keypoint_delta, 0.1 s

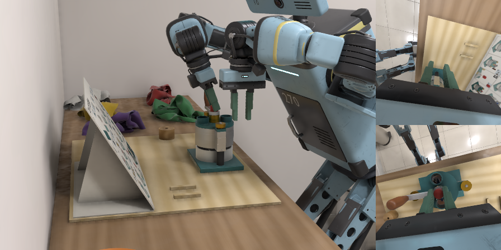R 77 351 1583, 34 94 7, 19 0 -98, 23. L 137 332 1377, 0 100 0, -99 0 -17, 25. Base. Camera 536, 0 25 97, 100 1 0

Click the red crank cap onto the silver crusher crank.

R501501499497500509500500490 L500500500 B500500500
